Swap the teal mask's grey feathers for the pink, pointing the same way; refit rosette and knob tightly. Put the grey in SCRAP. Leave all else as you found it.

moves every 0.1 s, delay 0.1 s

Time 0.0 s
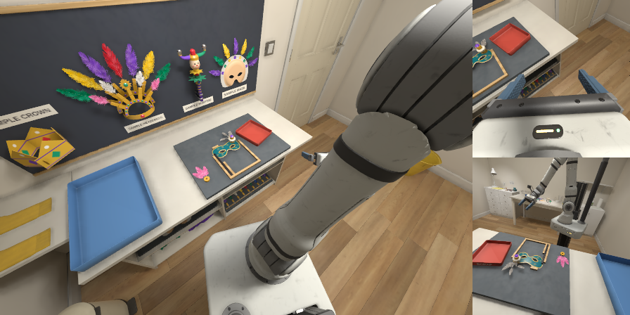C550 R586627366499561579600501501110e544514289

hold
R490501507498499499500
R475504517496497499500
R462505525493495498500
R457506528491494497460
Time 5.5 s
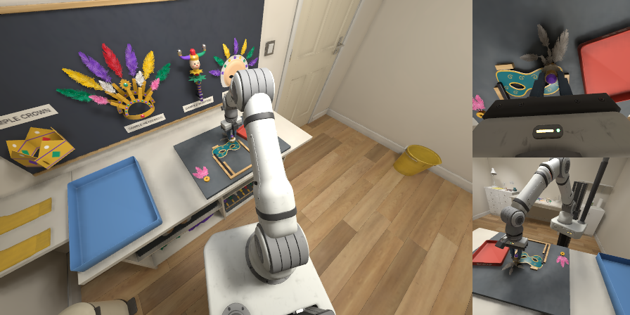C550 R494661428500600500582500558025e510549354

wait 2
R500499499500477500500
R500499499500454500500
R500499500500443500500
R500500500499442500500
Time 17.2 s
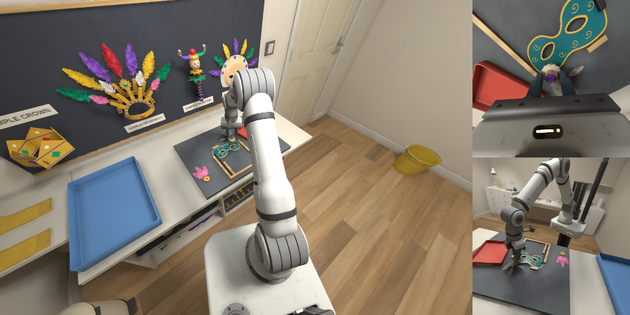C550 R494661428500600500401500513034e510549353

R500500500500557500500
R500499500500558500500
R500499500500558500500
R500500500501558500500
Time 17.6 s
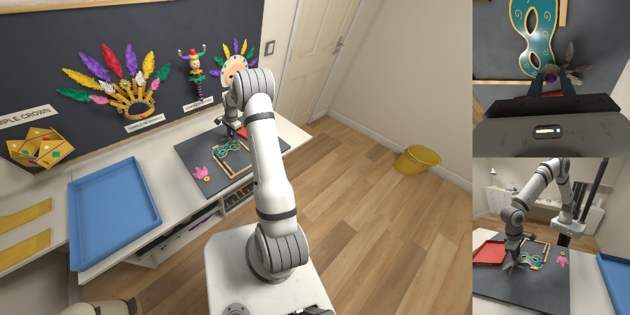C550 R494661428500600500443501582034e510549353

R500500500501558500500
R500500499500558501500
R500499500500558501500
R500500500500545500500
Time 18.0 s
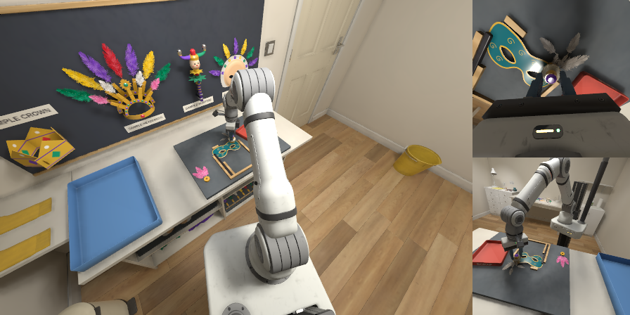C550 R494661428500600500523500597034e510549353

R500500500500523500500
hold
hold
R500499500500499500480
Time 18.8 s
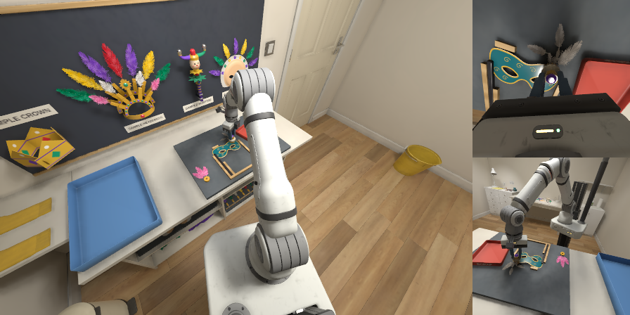C550 R494661428500600500551500586025e510549353

hold
R500500500500488500500
R500500500500466500500
R500500499500449500500
R500500500500443500500
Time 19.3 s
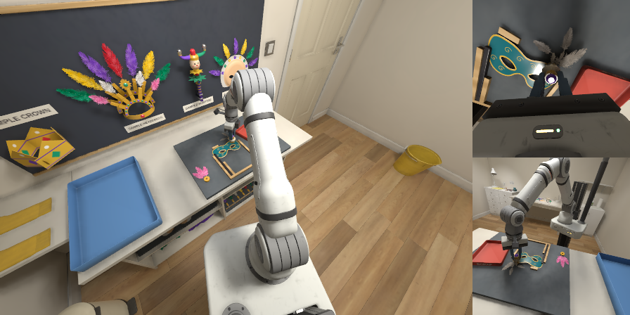C550 R494661428500600500522500598025e510549354

R500500500500442500500
R500500500500442500500
R500500500501442500500
R500500500501442500500
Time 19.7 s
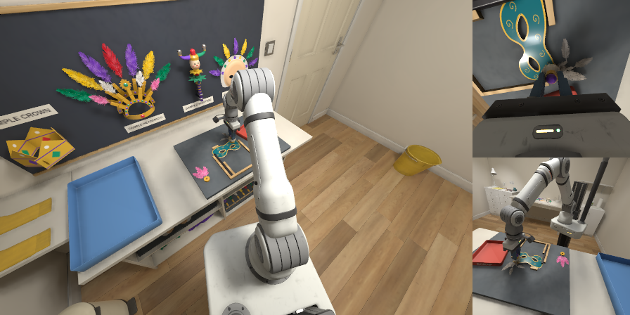C550 R494661428500600500442500582025e510549354

R500500500500442500500
R500500500500442500500
R500500500500442500500
R500500500500442500500
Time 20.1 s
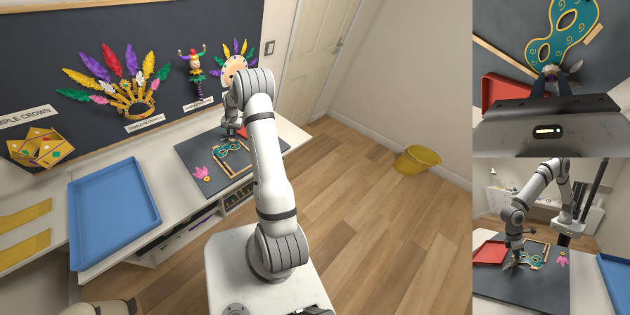C550 R494661428500600500401500511025e510549353

R500500500500442500500
R500500500500443500500
R500500500500443500500
R500500500500442500500
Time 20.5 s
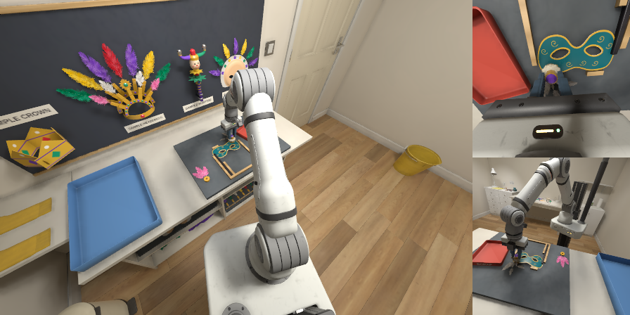C550 R494661428500600500425500434025e510549353

R500500500500442500500
R500500499500442500500
R500500499500442500500
R500500500500442500500
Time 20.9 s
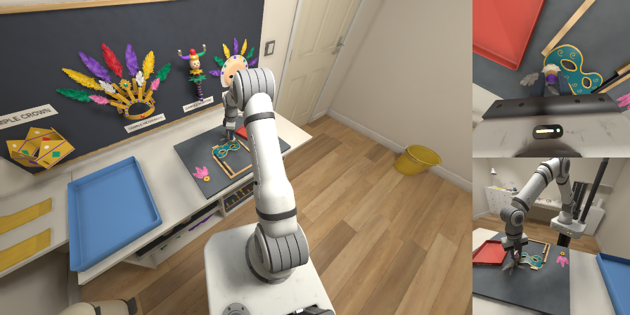C550 R494661428500600500499500400025e510549353

R500500500500442500500
R500500500500442500500
R500500500500442500500
R500500499500442500500
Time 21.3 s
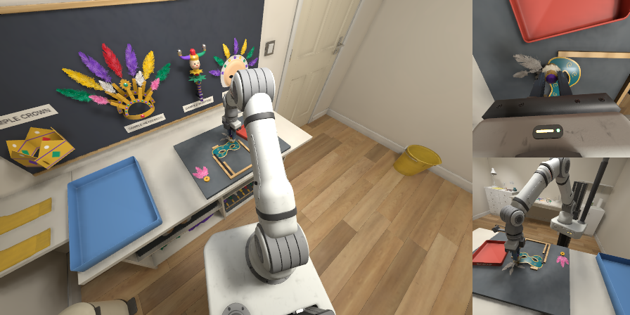C550 R494661428500600500574500432025e510549353

R501500499500455500500
R501500499500477500500
hold
hold
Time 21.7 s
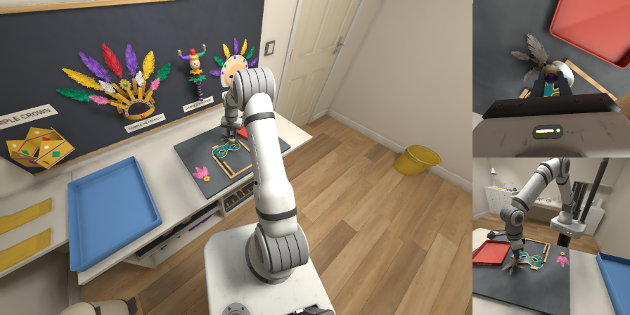C550 R494661428500600500597500478025e510549353

R500500500500500500510
R500500500500500500509
hold
hold
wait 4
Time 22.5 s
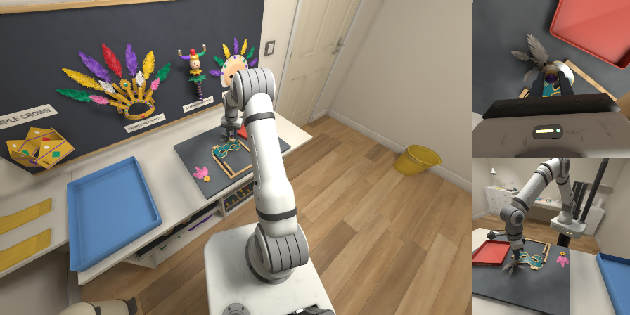C550 R494661428500600500597500478034e510549353

R500500499500504500500
R500500499500523500500
R500499500500544500500
R500499500500556500500
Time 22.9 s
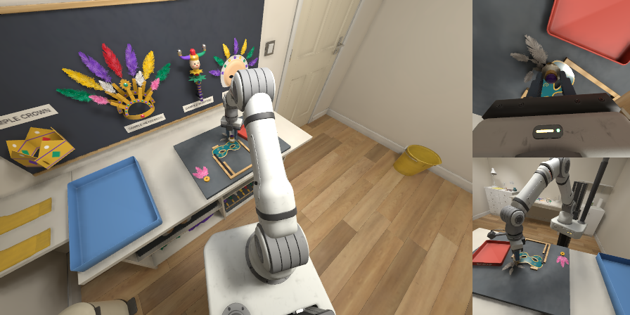C550 R494661428500600500594500465034e510549353

R500499500500558500500
R500500500500558500500
R500500500500558500500
R500500500500558500500
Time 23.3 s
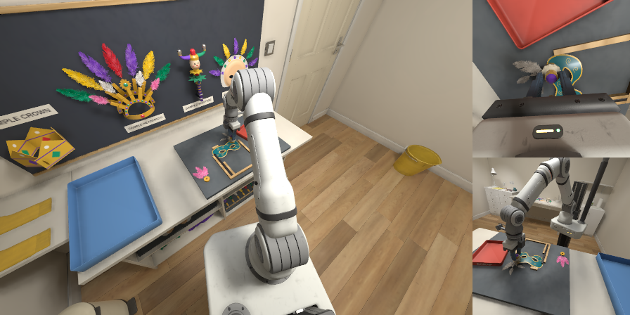C550 R494661428500600500538500408034e510549353

R500500500500557500500
R500500500500557500500
R500500500500558500500
R500499500500558500500
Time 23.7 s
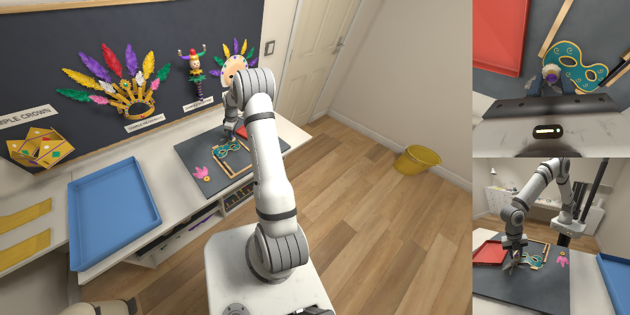C550 R494661428500600500458500409034e510549353

R500499499500558500500
R500500500500558500500
R500500500500558500500
R500500500500557500500
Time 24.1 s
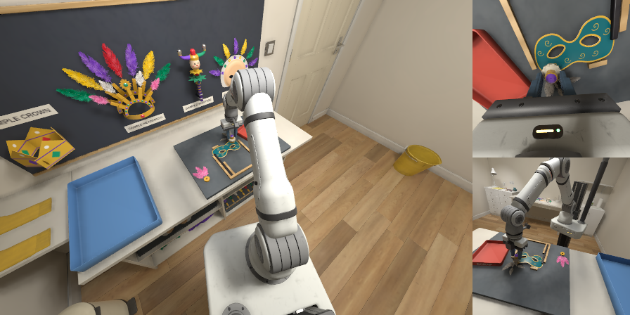C550 R494661428500600500404500471034e510549353

R500499499500557500500
R500500499500558500500
R500500500500554501500
R500500500500535501500
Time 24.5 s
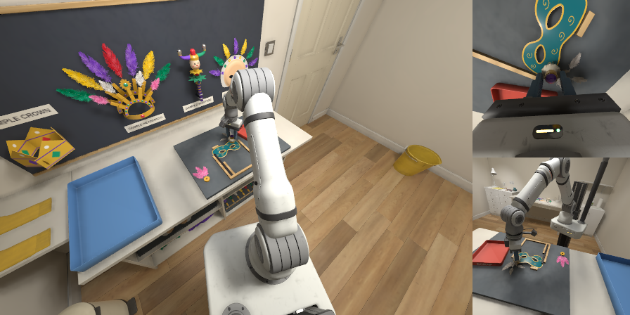C550 R494661428500600500415500552034e510549353

hold
hold
R500500500500500500481
hold
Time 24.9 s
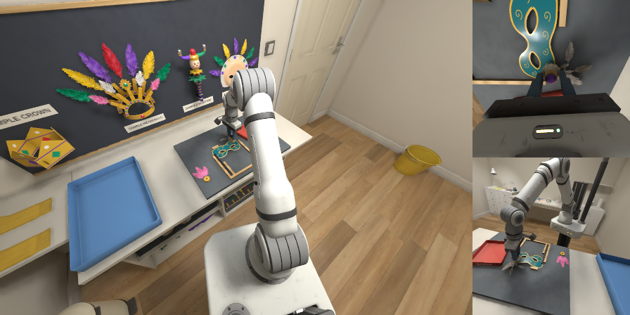C550 R494661428500600500434500575034e510549353

hold
hold
hold
hold
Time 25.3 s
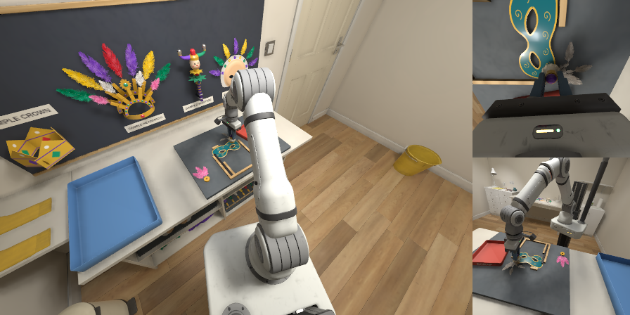C550 R494661428500600500435500576025e510549353

R500499500500496500500
R500499500500476500500
R500499500500455500500
R500499500500445500500
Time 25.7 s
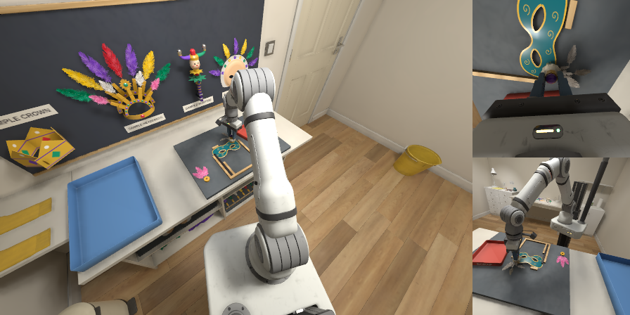C550 R494661428500600500419500559024e510549353

R500500500500443500500
R500500500500442500500
R500500499500442500500
R500499499501442500500
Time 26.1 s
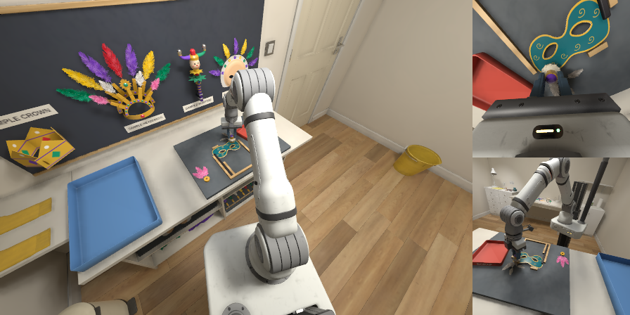C550 R494661428500600500402500480024e510549354

R500499500501442500500
R501499500500442500500
R501500500500443499500
R500500500500443500500
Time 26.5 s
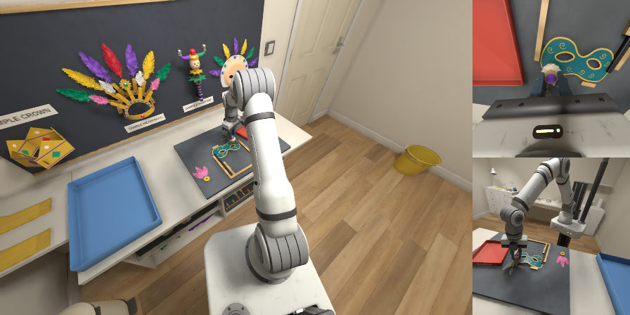C550 R494661428500600500449500414024e510549353

R499499499500442500500
R500499500500442500500
R500499500500442500500
R500500500500442500500
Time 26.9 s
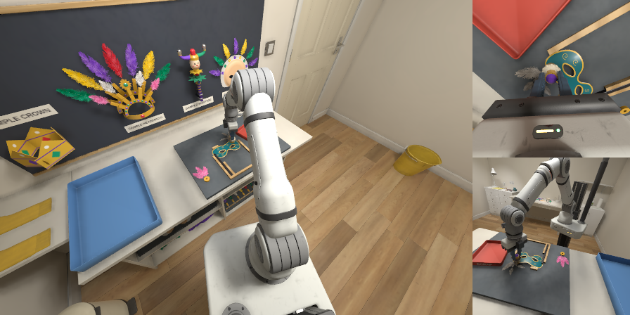C550 R494661428500600500530500404024e510549353

R500500500500442500500
R500499499500442500500
R500499500500446500500
R500496500500466500500
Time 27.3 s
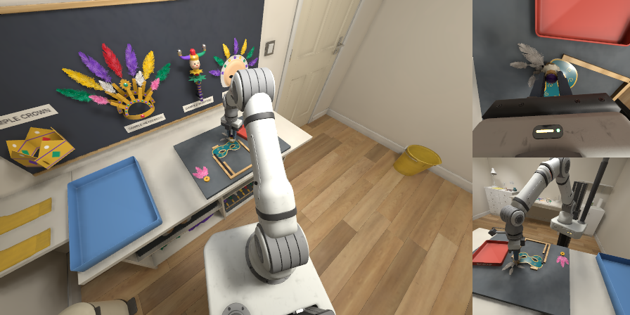C550 R494660428500600500591500458024e510549353

R500494500500487500500
hold
hold
R500499500
